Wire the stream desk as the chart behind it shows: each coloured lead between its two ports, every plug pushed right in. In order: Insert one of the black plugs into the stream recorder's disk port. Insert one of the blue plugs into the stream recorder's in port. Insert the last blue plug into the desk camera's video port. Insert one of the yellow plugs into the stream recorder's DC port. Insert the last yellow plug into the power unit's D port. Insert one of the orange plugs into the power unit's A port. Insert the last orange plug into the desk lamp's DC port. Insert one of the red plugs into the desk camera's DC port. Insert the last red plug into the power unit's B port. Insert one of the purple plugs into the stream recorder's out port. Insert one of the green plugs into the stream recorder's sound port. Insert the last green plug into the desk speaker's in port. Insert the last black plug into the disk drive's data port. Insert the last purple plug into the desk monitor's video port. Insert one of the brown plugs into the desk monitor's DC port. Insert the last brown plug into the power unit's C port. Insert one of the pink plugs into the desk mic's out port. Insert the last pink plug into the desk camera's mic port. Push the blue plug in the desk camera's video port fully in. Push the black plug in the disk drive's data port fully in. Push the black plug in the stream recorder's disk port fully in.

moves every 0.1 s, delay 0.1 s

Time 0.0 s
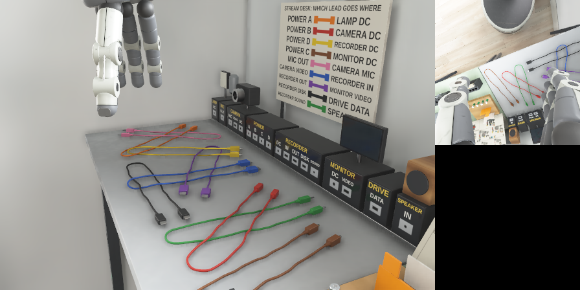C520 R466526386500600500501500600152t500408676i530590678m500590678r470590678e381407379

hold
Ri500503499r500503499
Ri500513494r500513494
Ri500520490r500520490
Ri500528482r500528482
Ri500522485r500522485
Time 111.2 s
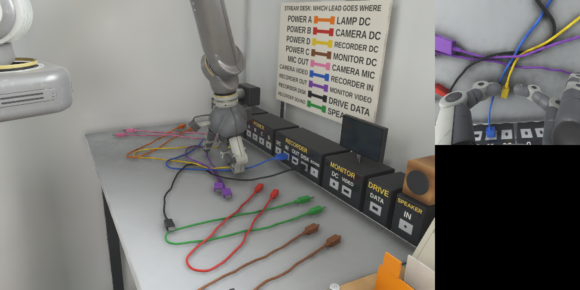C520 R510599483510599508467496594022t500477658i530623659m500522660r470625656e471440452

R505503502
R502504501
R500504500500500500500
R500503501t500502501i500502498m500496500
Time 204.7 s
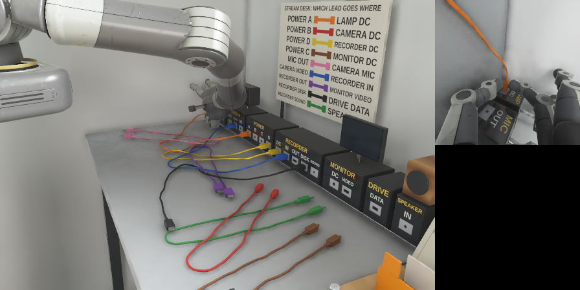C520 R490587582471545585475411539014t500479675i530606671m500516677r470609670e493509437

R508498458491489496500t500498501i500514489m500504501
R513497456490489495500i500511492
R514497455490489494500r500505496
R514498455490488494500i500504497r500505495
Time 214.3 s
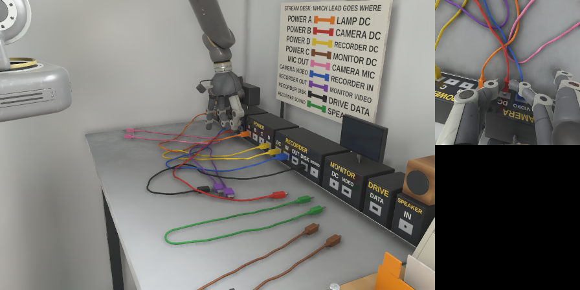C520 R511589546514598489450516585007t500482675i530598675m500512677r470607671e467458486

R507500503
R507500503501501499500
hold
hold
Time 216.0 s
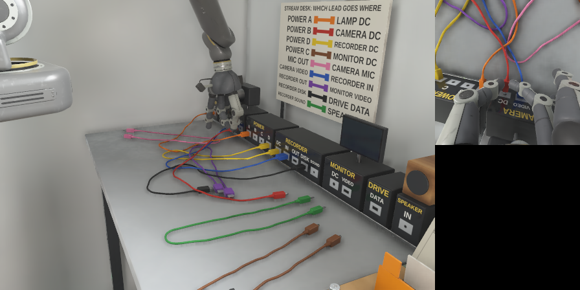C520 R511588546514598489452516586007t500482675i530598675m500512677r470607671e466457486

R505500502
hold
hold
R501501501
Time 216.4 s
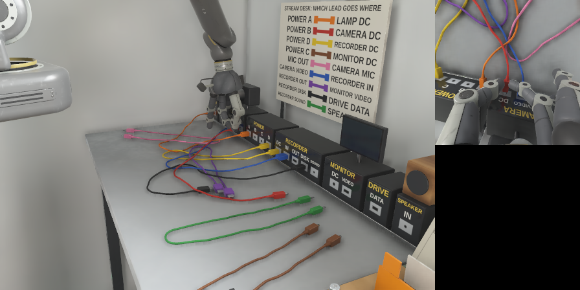C520 R511588546514598490452516586007t500482675i530598675m500512677r470607671e466458486

R499501500
R497500499
R495500498
hold
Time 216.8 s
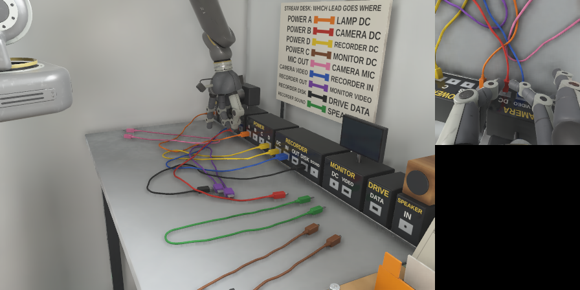C520 R510588546514598490452516586007t500482675i530598675m500512677r470607671e466457485

R499500499
hold
hold
R501500499503500500500
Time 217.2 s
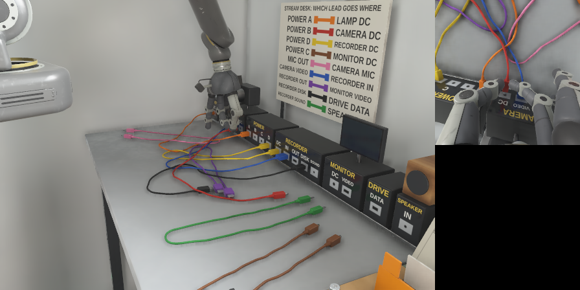C520 R510589545514598490452516586007t500482675i530598675m500512677r470607671e466457485

R502501499505500500500
R503500500504500500500
R504500502
R504500502
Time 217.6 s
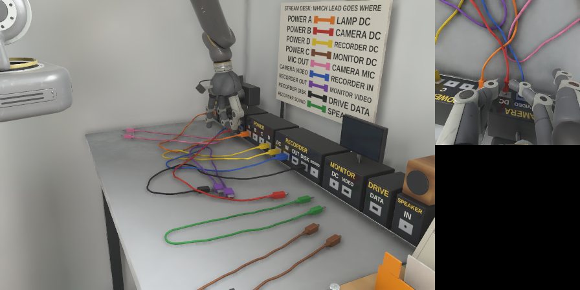C520 R511589545514599495452512587007t500482675i530598675m500512677r470607671e467455483

R504500502
hold
hold
hold
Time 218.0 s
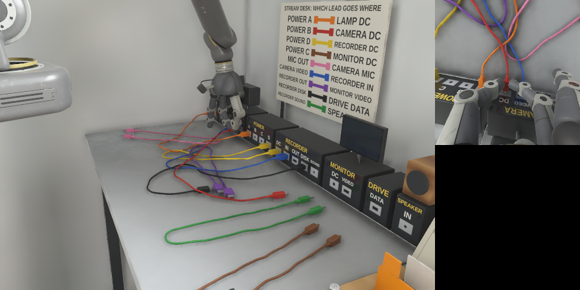C520 R511589546514599495452511587007t500482675i530598675m500512677r470607671e467456483

R502500500500500500500
hold
Rt500518492i500499500m500473486
R503499501501500499500t500520491m500470484
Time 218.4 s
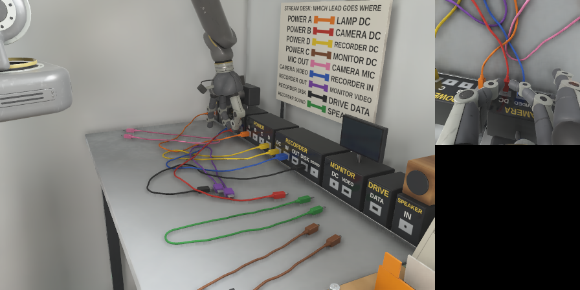C520 R512589546514599495452511587007t500482675i530598675m500512677r470607671e468456483

R504499501502499497500i500499500
R505500502502499496500i500498501
R506500502502498497500i500497501
R507499502501497498500
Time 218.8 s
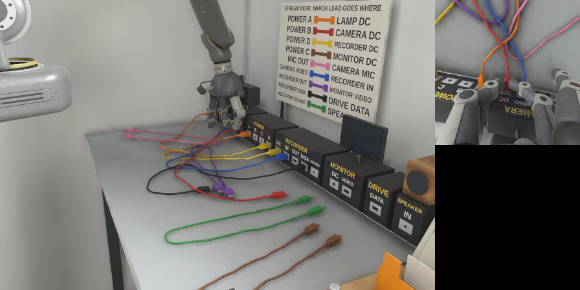C520 R512589546518598498450511586007t500482675i530596676m500512677r470607671e467455482

R508499503501497498500
R508499503501497498500
R508500503
hold
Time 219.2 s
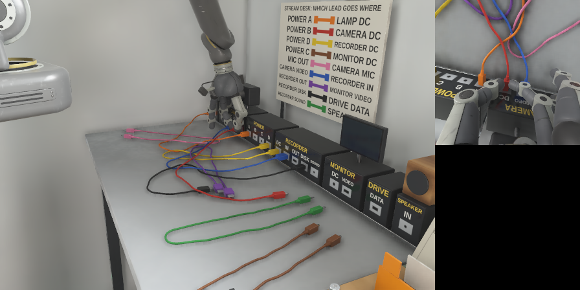C520 R513589546519598499447511584006t500482675i530594676m500512677r470607671e467455482

hold
hold
R503499501
R501499500t500515494m500477489r500502499
R500500500t500505498m500492497r500501500
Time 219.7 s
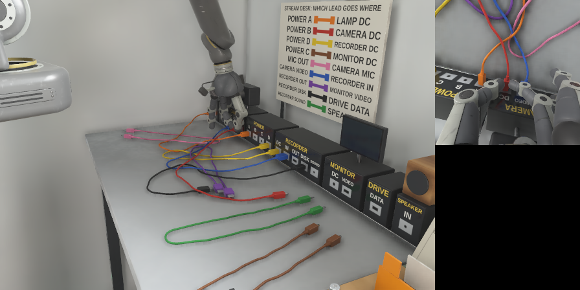C520 R513589546519598499447511584007t500482675i530594676m500512677r470607671e467454482

R501500500500499500500t500499500m500501500
Rt500498500m500502500
Rt500497500m500502500r500499500
hold
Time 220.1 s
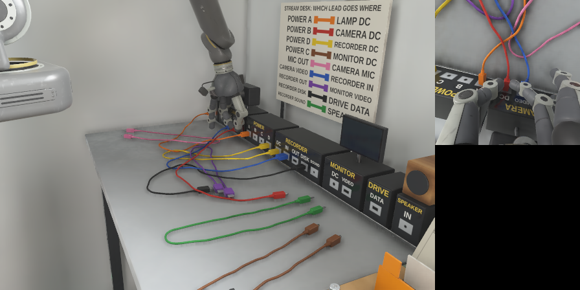C520 R513589546519598499446511584011t500480675i530594676m500514678r470607671e467454482

Rm500501500
R500500500
Rt500502500r500503498
R499498500m500502500
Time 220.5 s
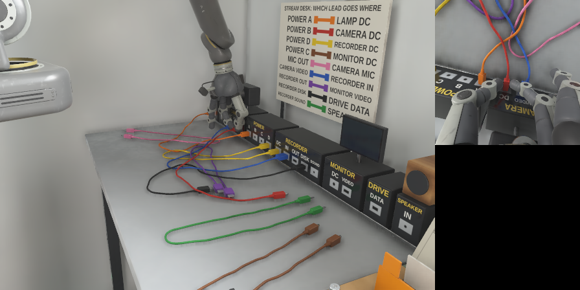C520 R513589546519598500446511583013t500478675i530594676m500515677r470602674e467454482

R496495499
R491490497m500501500
R486485493i500507497m500502500r500509494
R483486484500501500500t500499500i500519490m500502500r500515490
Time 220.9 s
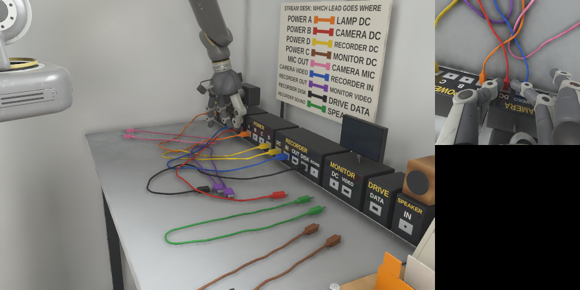C520 R511585545519598500446511584013t500480675i530594676m500516677r470602674e464449480

R485489474500501501500i500523486m500503500r500513491
R496494465500502502500t500498500i500521486r500516488
R509498458500502503500t500497500i500513490m500503500
R515500455500502504500i500508493r500507494e512494467
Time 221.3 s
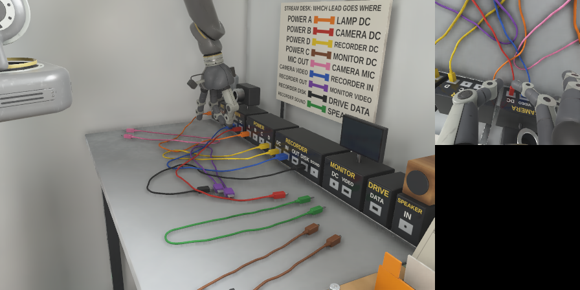C520 R506581535519598500448510585016t500479675i530616664m500519677r470613667e462442475

R515501454500502504500i500504496r500505495e512495466
R514500454500502503500i500503497r500504496e510495468
R514500454500503503500
R515501453500503503500
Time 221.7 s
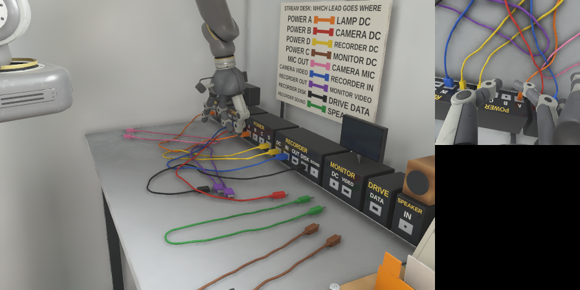C520 R512581515514599500450507586020t500477676i530623658m500521678r470622659e467439460

R515501454500502503500
R515500454500502503500r500501499
R515500453500502503500
R515500453501502503500
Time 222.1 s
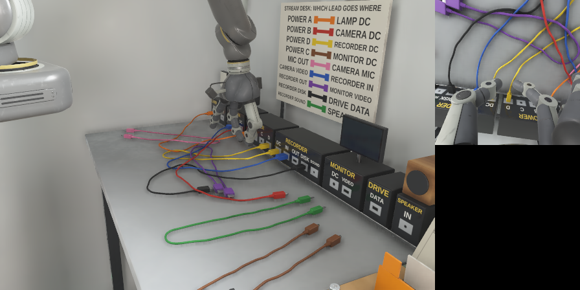C520 R519582494509600500453505588020t500477676i530624657m500521678r470624657e470438446

R515500454501503503500
R515500454500503503500
R514500454500502503500
R514501455500502503500
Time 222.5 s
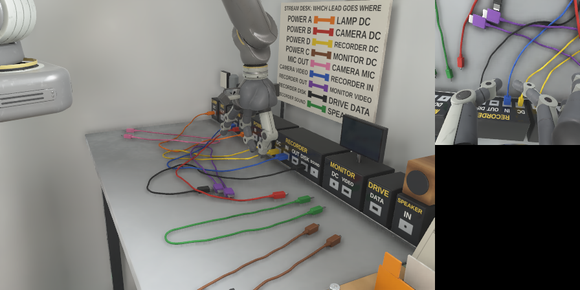C520 R526582470504600501456501590020t500477676i530624657m500521678r470625657e472439428

R514501455500502503500
R514501456500502502500
R513501459500502502500
R509504470
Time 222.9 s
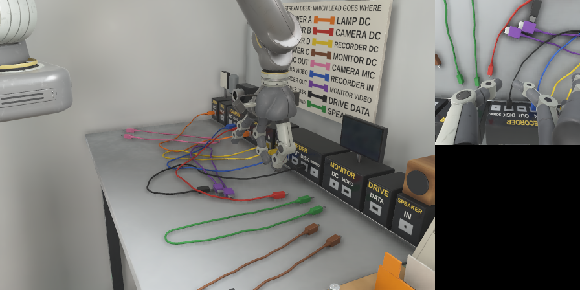C520 R532582453501600501458499591020t500477676i530624657m500521678r470625657e472441419

R505507483500501501500
R502505494
hold
hold
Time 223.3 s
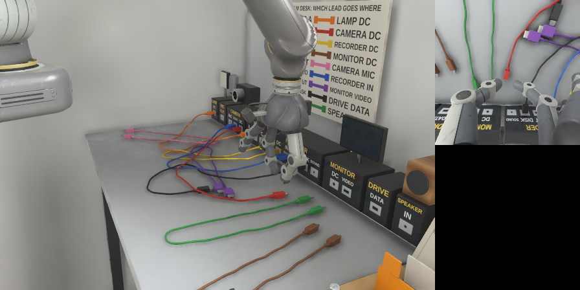C520 R535584444499600502459498591020t500477676i530624657m500521678r470625657e473444413

hold
R499505500500499500500
R498511500500497500500
R496516499500496500500
